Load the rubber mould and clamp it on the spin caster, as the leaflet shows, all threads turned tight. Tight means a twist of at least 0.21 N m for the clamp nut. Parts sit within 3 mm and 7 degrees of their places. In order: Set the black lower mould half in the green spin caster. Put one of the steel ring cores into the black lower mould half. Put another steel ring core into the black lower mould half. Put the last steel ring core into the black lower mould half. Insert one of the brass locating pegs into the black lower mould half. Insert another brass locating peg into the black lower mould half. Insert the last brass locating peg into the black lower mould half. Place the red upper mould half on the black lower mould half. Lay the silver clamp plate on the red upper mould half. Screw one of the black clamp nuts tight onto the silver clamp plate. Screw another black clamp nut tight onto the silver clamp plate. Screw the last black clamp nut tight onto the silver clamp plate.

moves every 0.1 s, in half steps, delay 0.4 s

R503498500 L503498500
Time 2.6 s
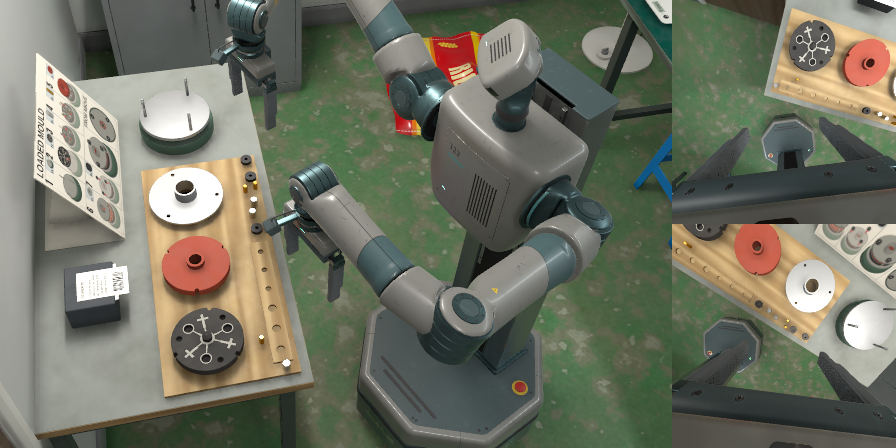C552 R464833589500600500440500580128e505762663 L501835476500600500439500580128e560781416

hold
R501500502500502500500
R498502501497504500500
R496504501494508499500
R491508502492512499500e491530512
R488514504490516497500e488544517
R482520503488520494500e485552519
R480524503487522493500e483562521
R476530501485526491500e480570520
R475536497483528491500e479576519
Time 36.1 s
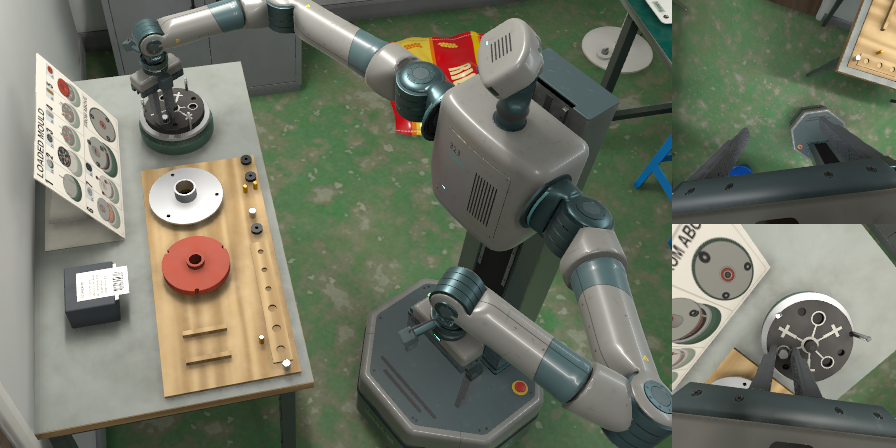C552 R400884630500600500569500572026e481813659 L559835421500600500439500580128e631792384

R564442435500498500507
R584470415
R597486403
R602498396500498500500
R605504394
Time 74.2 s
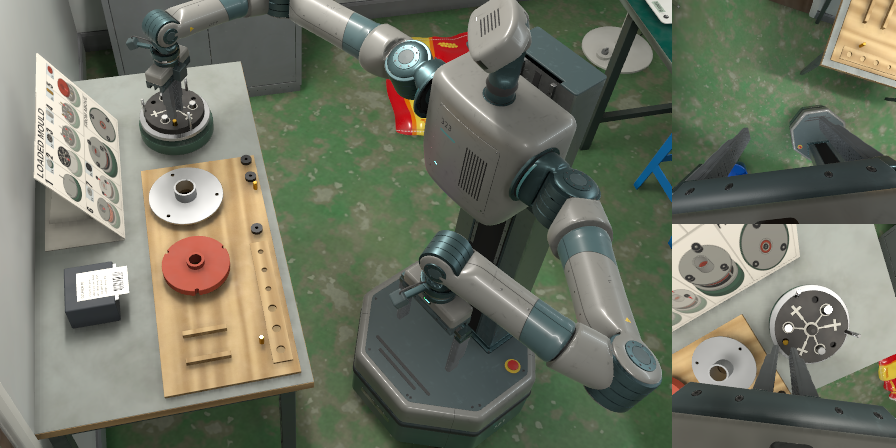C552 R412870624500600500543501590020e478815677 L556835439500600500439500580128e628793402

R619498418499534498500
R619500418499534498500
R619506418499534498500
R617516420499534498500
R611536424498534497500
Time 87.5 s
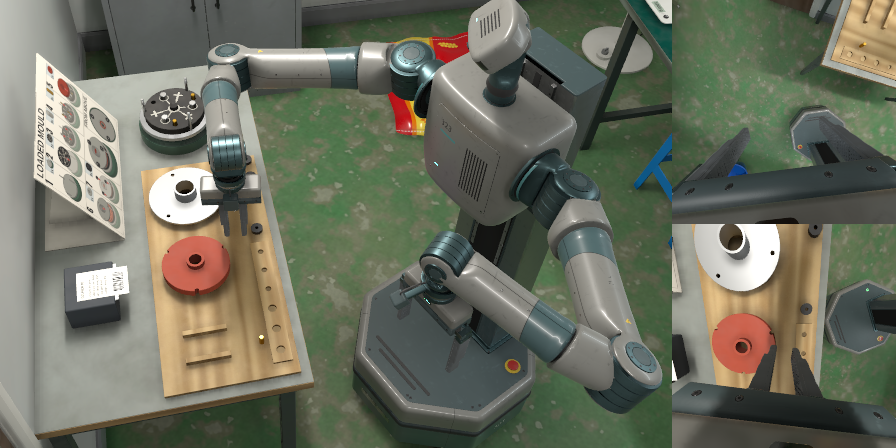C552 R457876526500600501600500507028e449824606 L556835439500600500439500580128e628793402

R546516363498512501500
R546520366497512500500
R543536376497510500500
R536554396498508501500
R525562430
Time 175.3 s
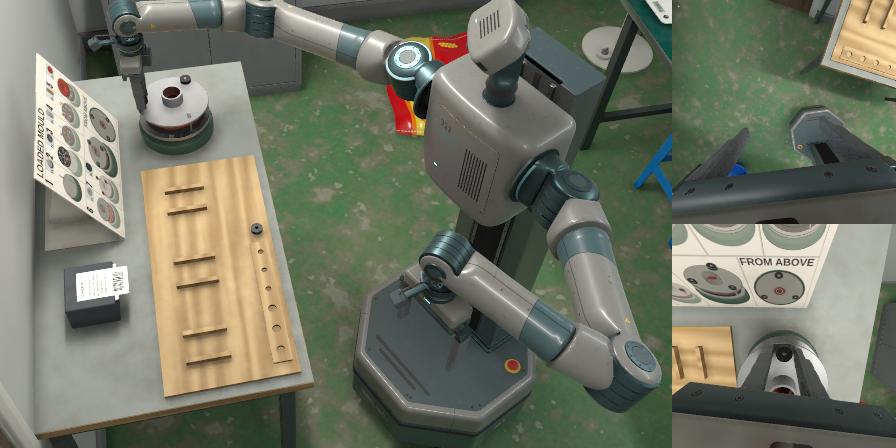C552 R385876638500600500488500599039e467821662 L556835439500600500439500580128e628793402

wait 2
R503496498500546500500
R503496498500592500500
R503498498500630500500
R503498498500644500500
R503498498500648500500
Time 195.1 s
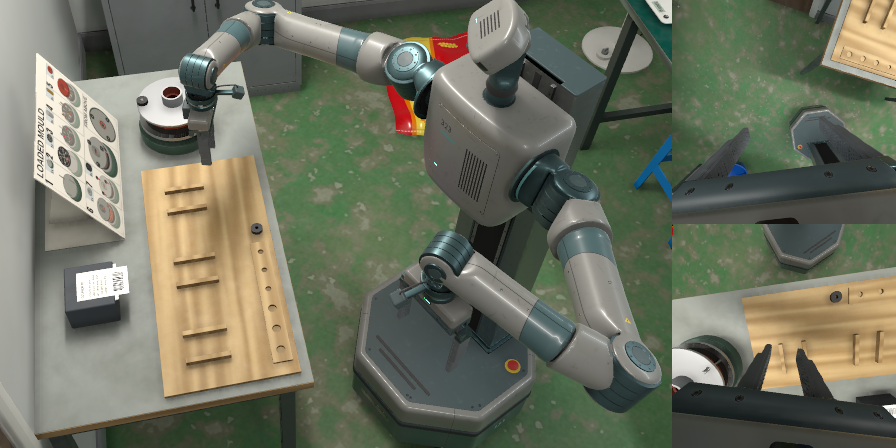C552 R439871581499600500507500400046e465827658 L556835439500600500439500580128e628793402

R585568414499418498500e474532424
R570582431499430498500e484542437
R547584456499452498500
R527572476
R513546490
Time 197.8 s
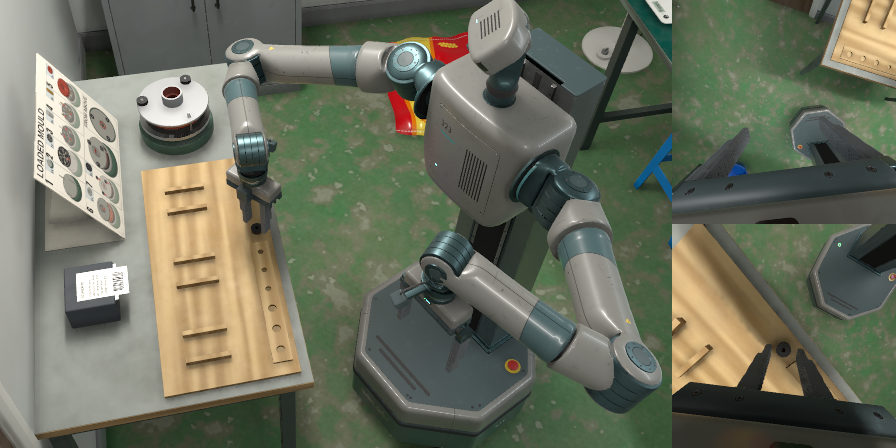C552 R465898554500600500582500443046e458840638 L556835439500600500439500580128e628793402

hold
R501498502500500500460
R501498502500500500460
R501498502500500500460
R501498502500500500490
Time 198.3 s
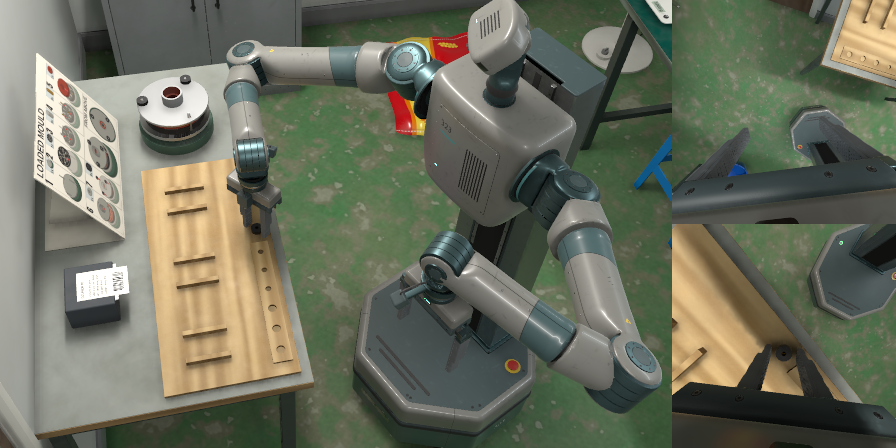C552 R465901553500600500582500443046e459841638 L556835439500600500439500580128e628793402

R501498502500500500490
R501498502500500500490
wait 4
R503474500
R501448502500494500500
R496412508500470500500
R487390520500442500500
R473384544500414500500
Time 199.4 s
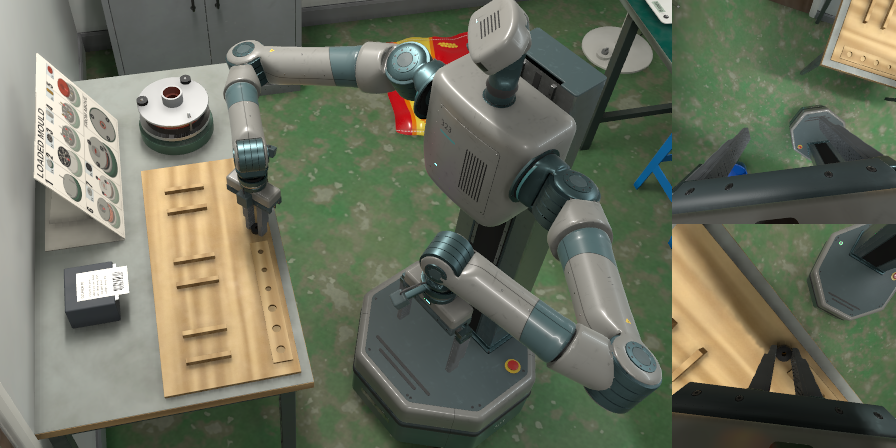C552 R465901554500600500582500443027e459841638 L556835439500600500439500580128e628793402

R459394567500400500500
R446416590500392500500
R435434606500390500500
R430448612501390502500
R428456613501392502500
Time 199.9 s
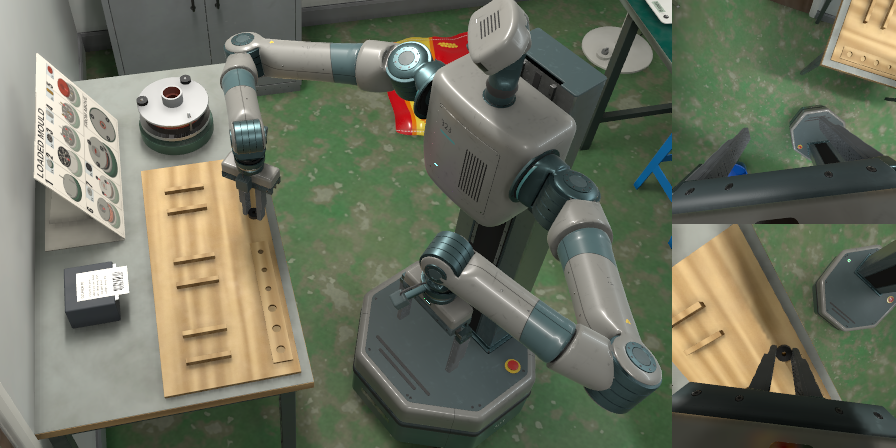C552 R463883557500600500596500472027e458831642 L556835439500600500439500580128e628793402

R428460613501392502500
R430460612501392502500
R430462615501392502500
R430466615501392502500
R430470615501392502500
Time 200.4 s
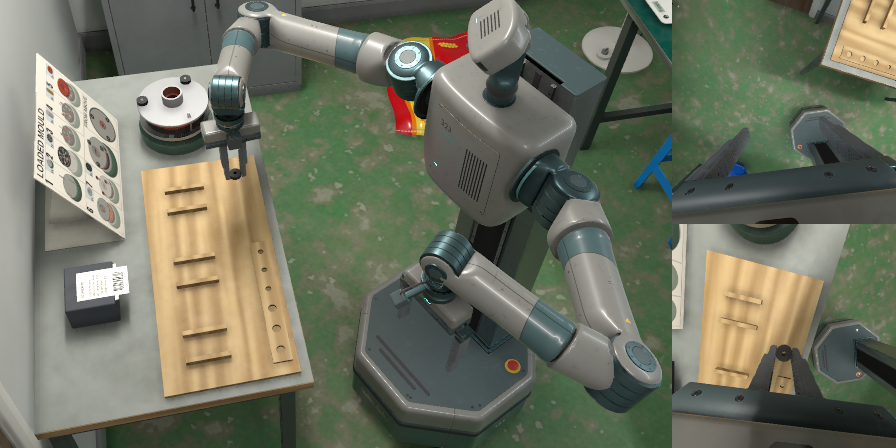C552 R448871580500600499586500551027e466822661 L556835439500600500439500580128e628793402

R428474613501392502500
R427480615501394502500
R428486616501394502500
R430498612501402502500
R437516602501418502500
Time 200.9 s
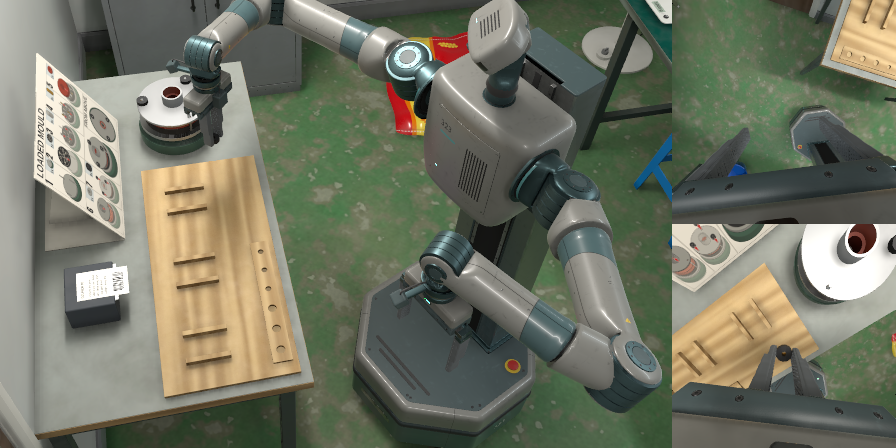C552 R435865600500600499536501593027e476816674 L556835439500600500439500580128e628793402

R451532581501440502500
R469546552
R485542527502484503500
R496528511
hold
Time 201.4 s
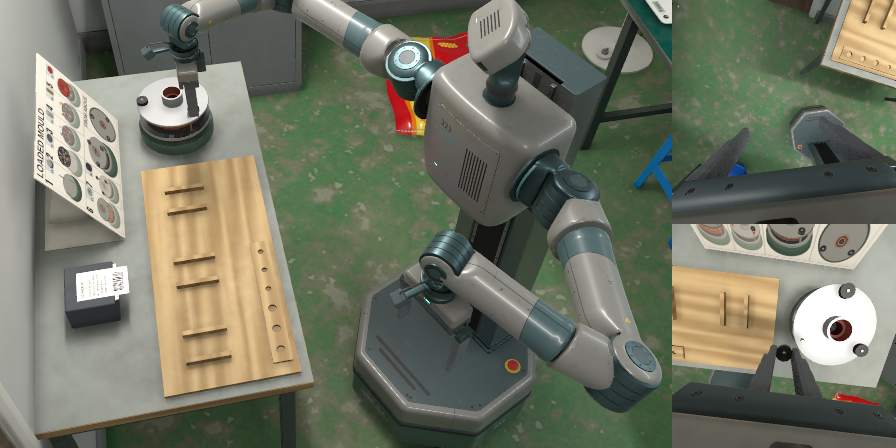C552 R419865624501600499467501595027e481813680 L556835439500600500439500580128e628793402

hold
hold
hold
hold
hold
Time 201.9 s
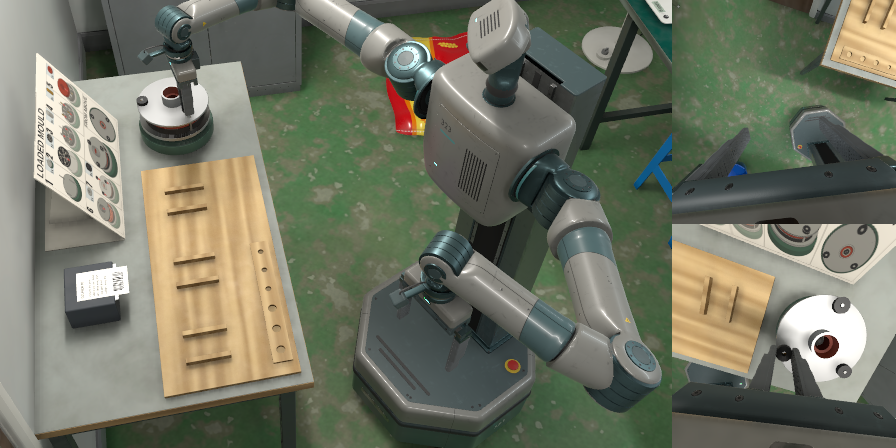C552 R417871627500600500461500592027e482813681 L556835439500600500439500580128e628793402

R503496498
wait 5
R503498500500492500500
R504500502500478500500
R504504502500472500500
R504506502
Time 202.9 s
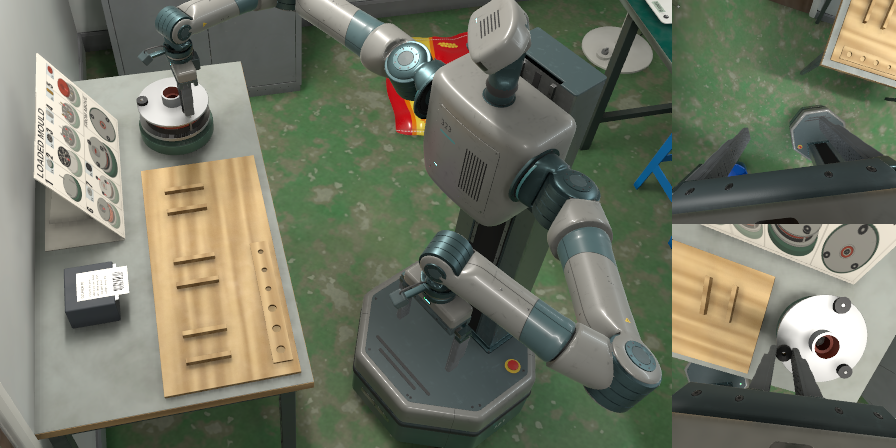C552 R417871627500600500461500592027e482813681 L556835439500600500439500580128e628793402

R503510500
R503512500
R503512500
R503512500
R503512500
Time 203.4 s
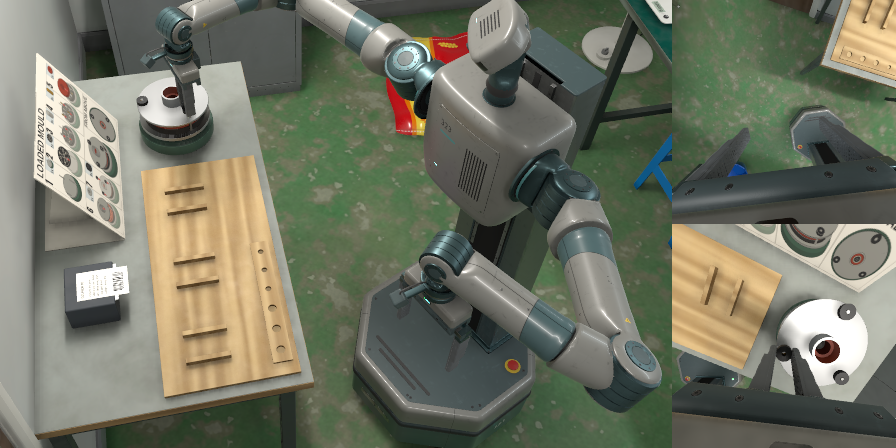C552 R417872627500600500450500586027e482813681 L556835439500600500439500580128e628793402

R503512500
R502508499
hold
hold
hold
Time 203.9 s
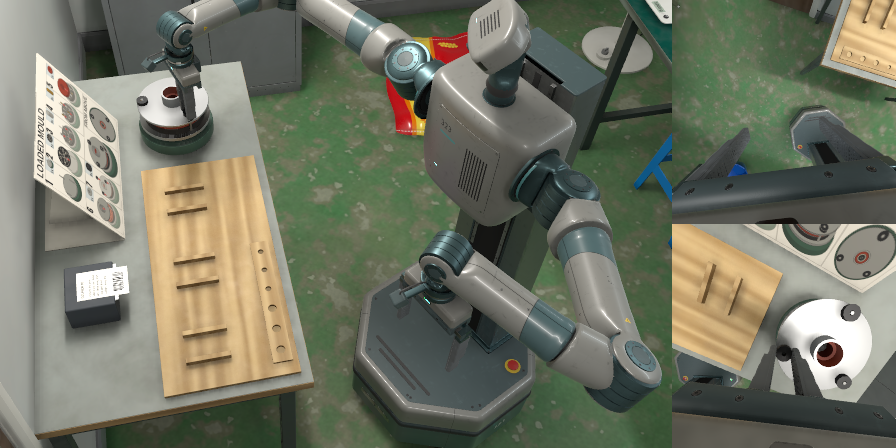C552 R417875627500600500449500586027e483813682 L556835439500600500439500580128e628793402

R503502500500544500500
R503502500500590500500
R503502500500628500500
R503502500500644500500
R503502500500650500500
R503502500500650500500
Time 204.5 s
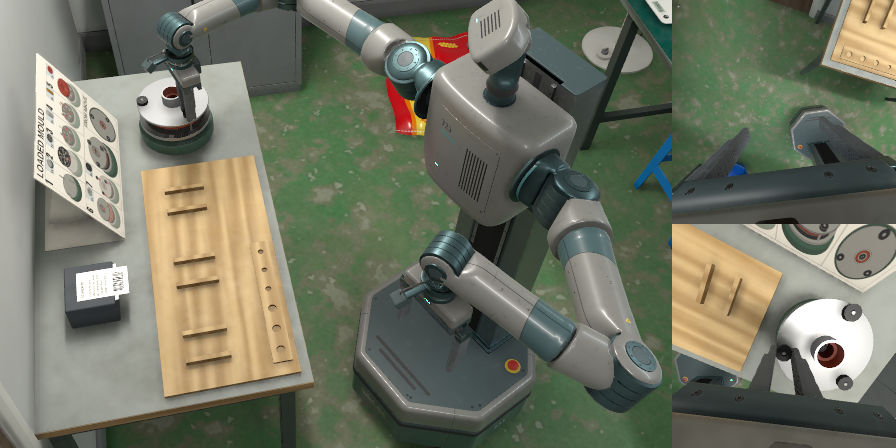C552 R417876627500600500458500591027e483813682 L556835439500600500439500580128e628793402

R503502500500650500500
R503502500500652500500
R503502500500652500500
R503502500500652500500
R503502500500650500500
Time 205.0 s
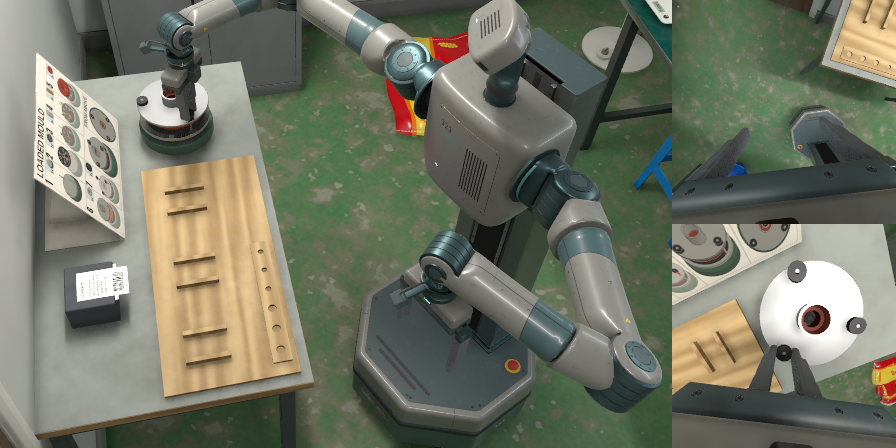C552 R417876627500600500560500580027e483813682 L556835439500600500439500580128e628793402

R503502500500650500500
R503502500500652500500
R503502500500652500500
R503500500500652500500
R503500500500650500500
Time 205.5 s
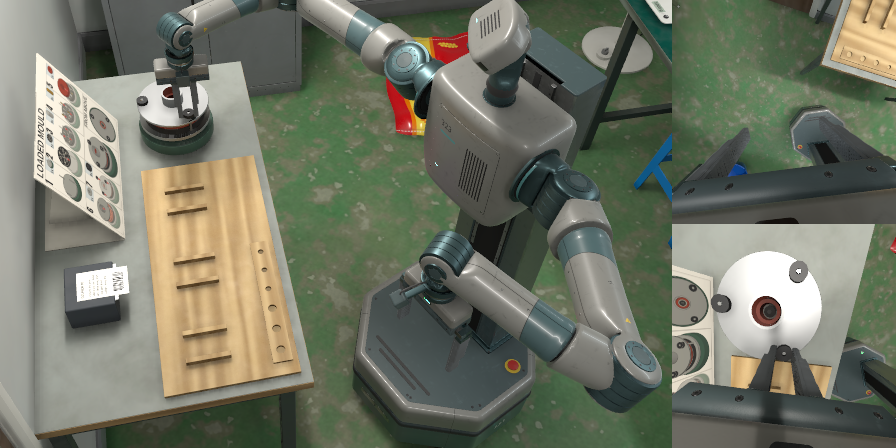C552 R417876627500600500600500500027e483813682 L556835439500600500439500580128e628793402

R503500500500650500500
R504500499500650500500
R504500499500652500500
R504500499500652500500
R504500499500652500500
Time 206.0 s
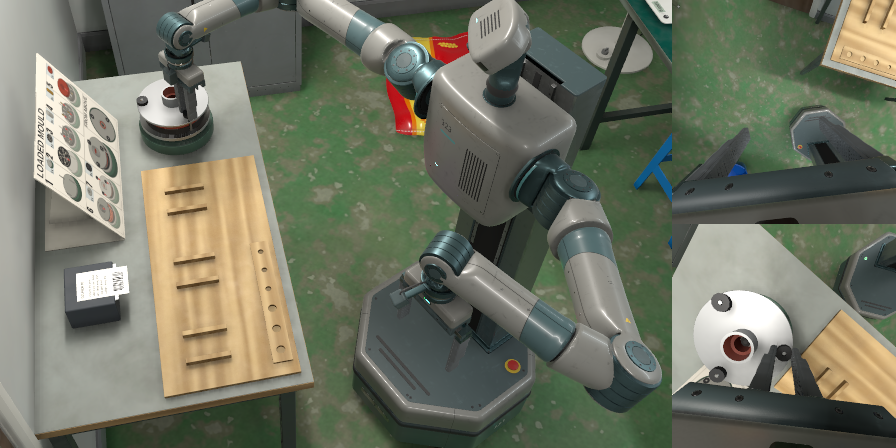C552 R417876627500600500542500409027e483813682 L556835439500600500439500580128e628793402

R504500499500650500500
R504500499500650500500
R504500499500650500500
R504500499500652500500
R504500499500652500500
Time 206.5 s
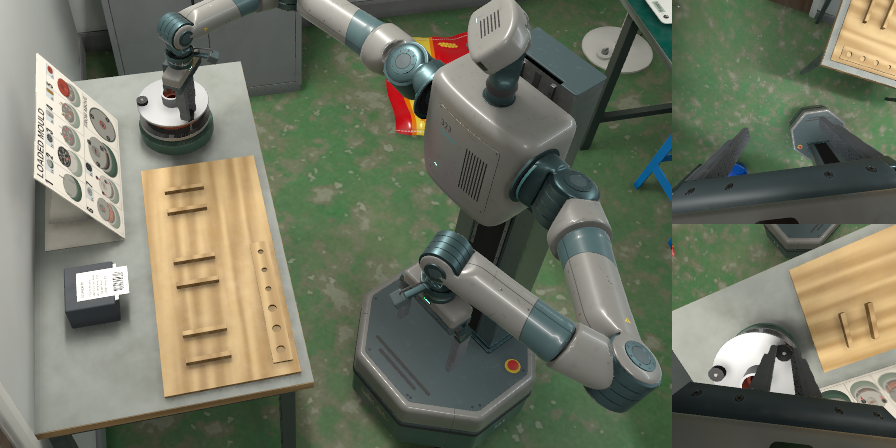C552 R417876627500600500452500412027e483813682 L556835439500600500439500580128e628793402

R504500499500652500500
R504500499500644500512
R504500499500604500500
R502498499500560500500
hold
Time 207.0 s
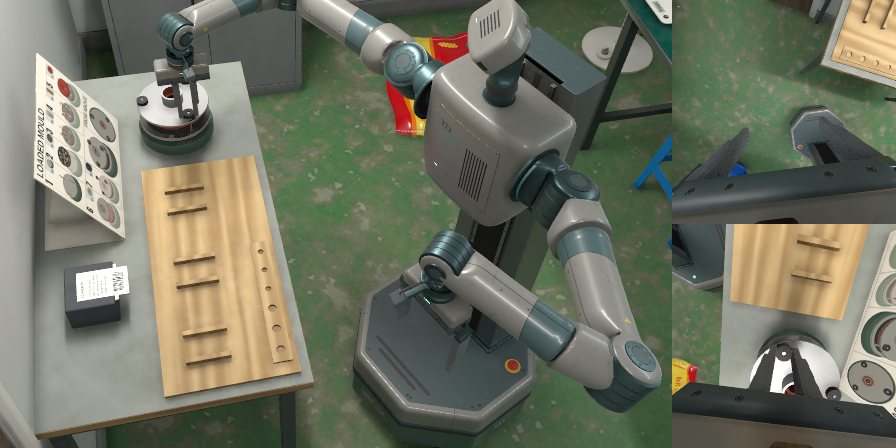C552 R417876627500600500400500496027e483814682 L556835439500600500439500580128e628793402

R502498499500500500500
R503498500500456500500
R503498500500410500500
R503498500500374500500
R503496500498358501500
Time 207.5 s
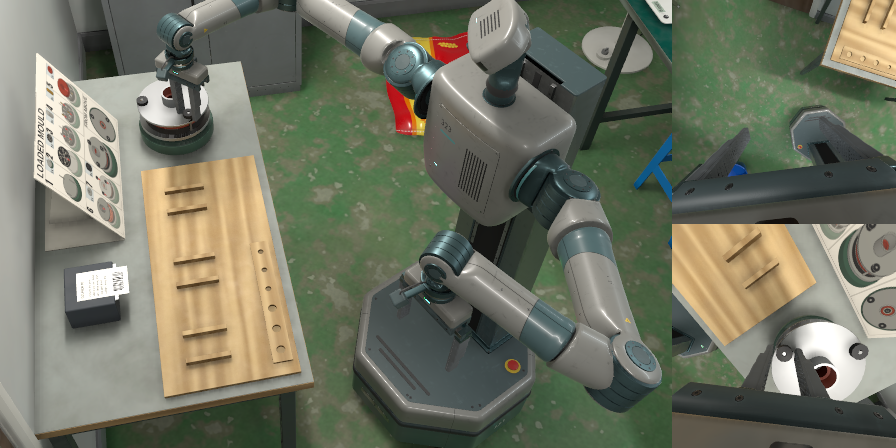C552 R417876627500600500413500550039e482814682 L556835439500600500439500580128e628793402

R503498500498352501500
R503496500498350501500e497496500
R503498500500350500500
R503498500500350500500
R502498499501350502500
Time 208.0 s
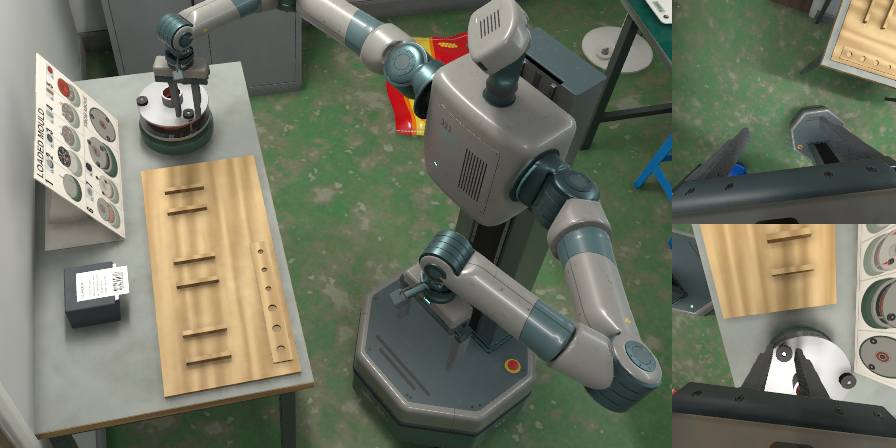C552 R417876627500600500401500485039e483814682 L556835439500600500439500580128e628793402

R502498499501350502500
R504498499500350500500
R504498499500350500500
R503498500500350500500
R503498500500350500500
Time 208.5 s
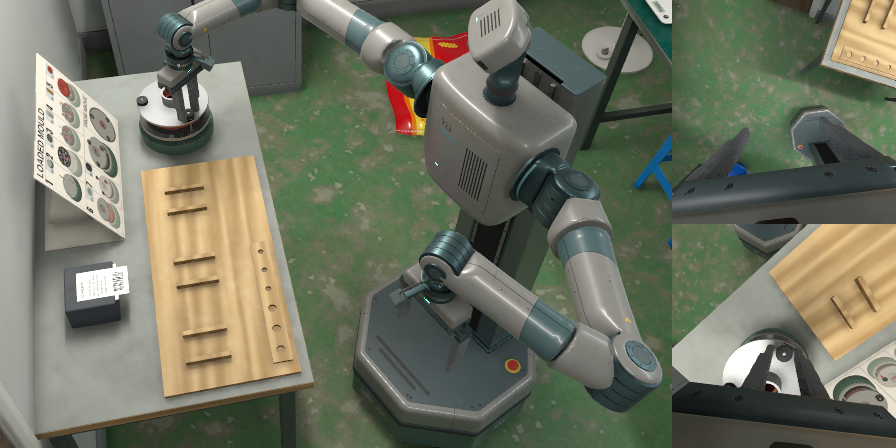C552 R417876627500600500472500404039e483813682 L556835439500600500439500580128e628793402

R503496500500350500500
R503496500500350500500
R503496500500350500500
R503498500500350500500
R503498500500350500500
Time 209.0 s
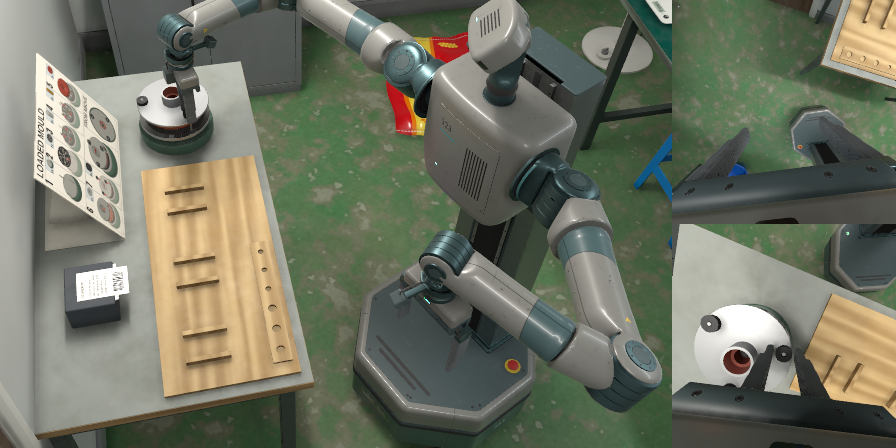C552 R417876627500600500568500427039e483813682 L556835439500600500439500580128e628793402

R503498500500350500500
R503498500500350500500
R503498500500350500500
R502498499500350500500
R502498499500350500500
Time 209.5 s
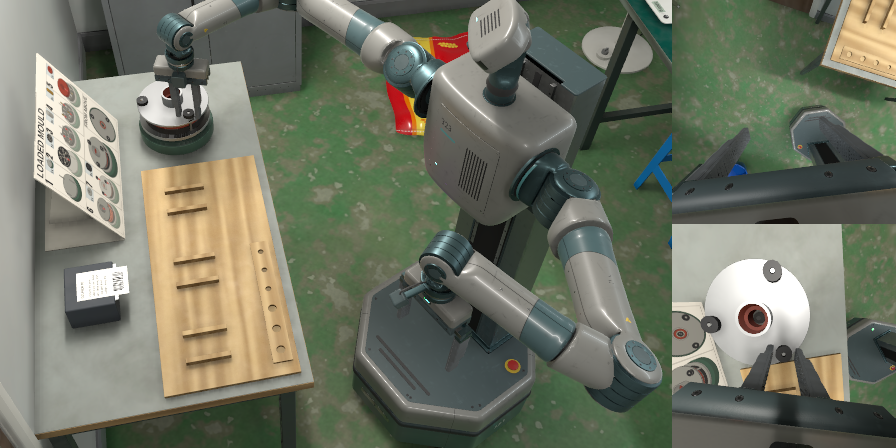C552 R417876627500600500599500511039e483813682 L556835439500600500439500580128e628793402

R503498498500350500500
R504498499500350500500
R503498500500350500500
R503498500500358500500
R503498500500396500500
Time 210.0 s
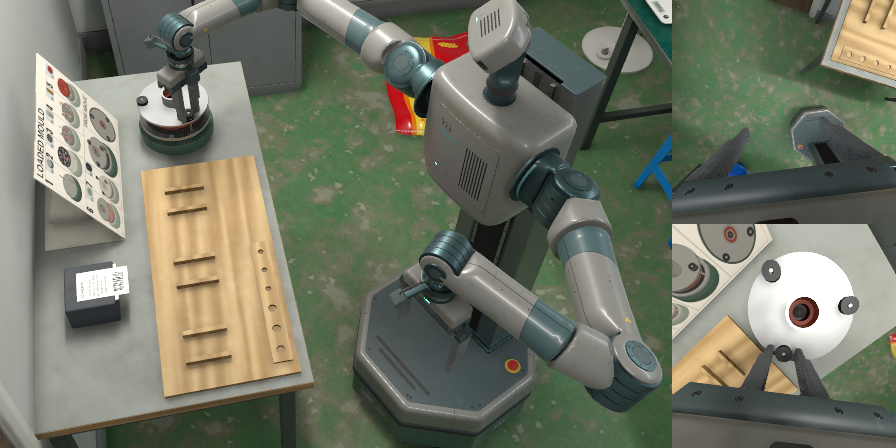C552 R417876627500600500531500595039e483814682 L556835439500600500439500580128e628793402

hold
R503496500501476502500
R503496500501492502461
hold
R503498500500500500500
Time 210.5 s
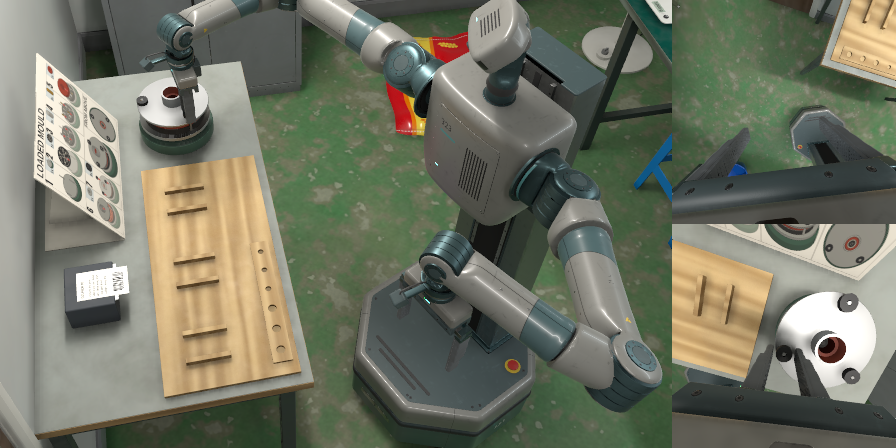C552 R417877627500600500450500587039e483814682 L556835439500600500439500580128e628793402

hold
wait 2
R503498500500546500500
R503498500500592500500
R503498500500630500500
R503498500500644500500
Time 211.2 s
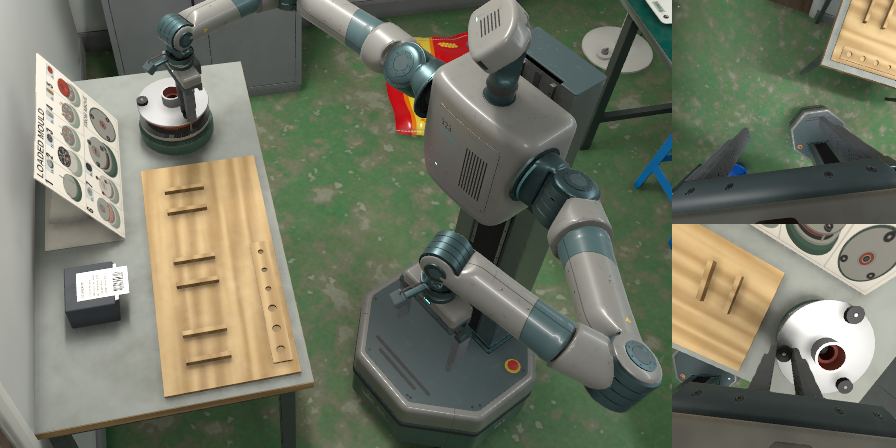C552 R417877627500600500447500585028e483814682 L556835439500600500439500580128e628793402

R503498500500648500500
R503498500500650500500
R503498500500650500500
R503498500500650500500
R503498500500650500500
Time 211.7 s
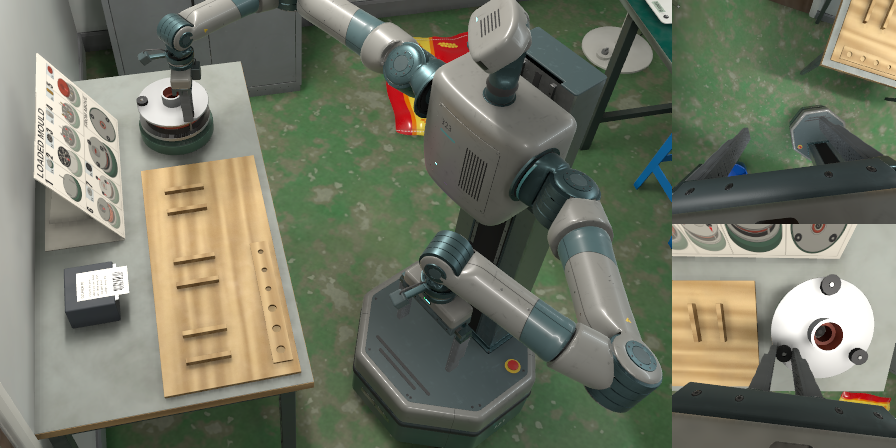C552 R417877627500600500512500599028e483814682 L556835439500600500439500580128e628793402

R503498500500652500500
R503498500500652500500
R503498500500650500500
R503498500500650500500
R503498500500650500500
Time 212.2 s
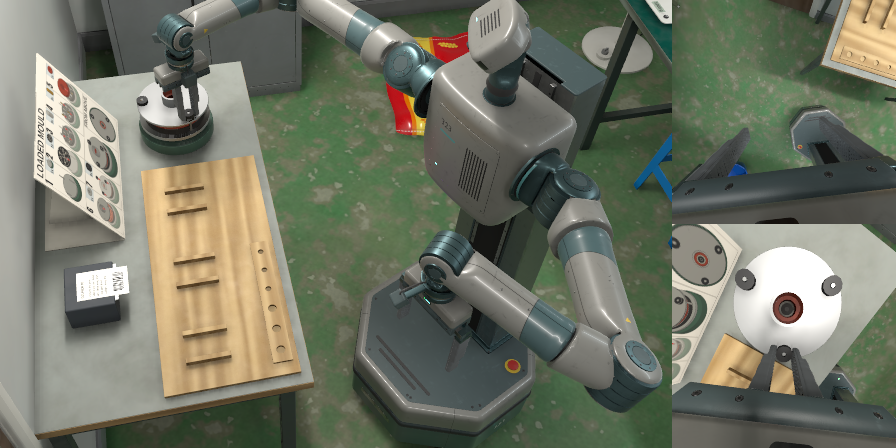C552 R417877627500600500595500531028e483814682 L556835439500600500439500580128e628793402

R503498500500650500500
R503498500500650500500
R503498500500650500500
R503498500500652500500
R503498500500652500500
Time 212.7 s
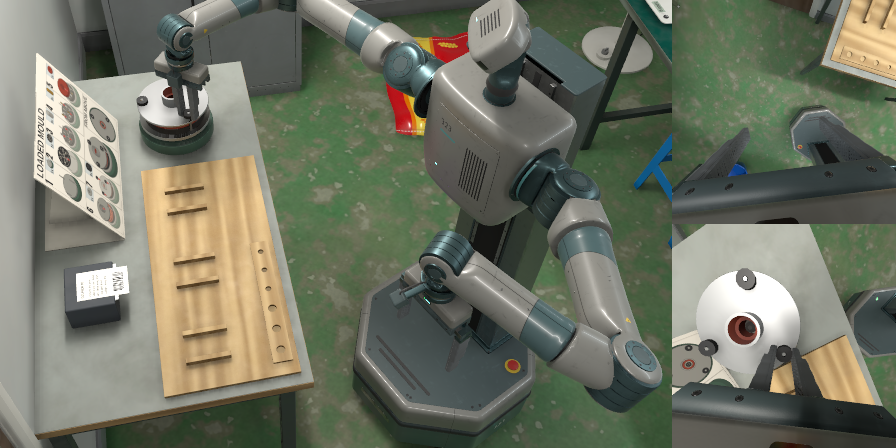C552 R417877627500600500581500442028e483814682 L556835439500600500439500580128e628793402

R504498499500650500500
R504498499500650500500
R504498499500650500500
R504498499500650500500
R504498499500650500500
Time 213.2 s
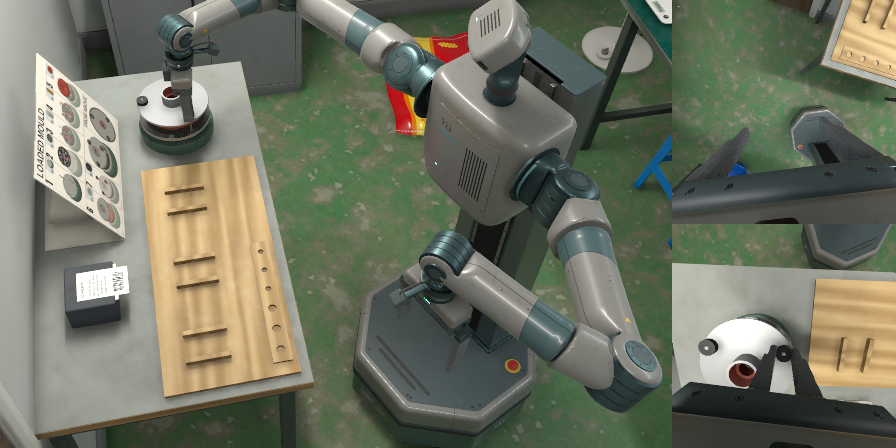C552 R417877627500600500491500400028e483814682 L556835439500600500439500580128e628793402

R504498499500650500500
R504498499500650500500
R504498499500650500500
R504498499500644500512
R503498500500606500500
